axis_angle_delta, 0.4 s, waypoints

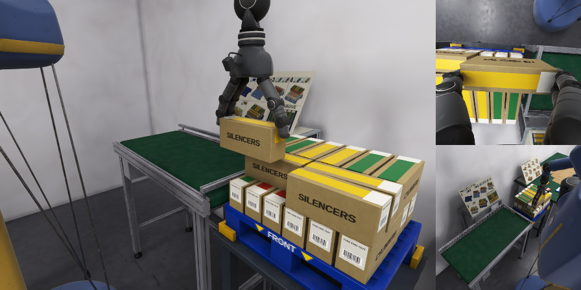R 212 -716 246, 1 0 -100, 44 90 0, 152, tips 0 -96 173, 15 96 174, -15 96 174. Base. Camera -343 -879 372, 87 39 -30, 41 -91 -2

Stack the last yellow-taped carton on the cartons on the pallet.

position: 0.1 0.1 -0.4; thumb: 0.0 2.9 0.9; index: 0.0 -2.8 0.9; middle: 0.0 -2.2 0.8
base: 0.0 0.0 0.0
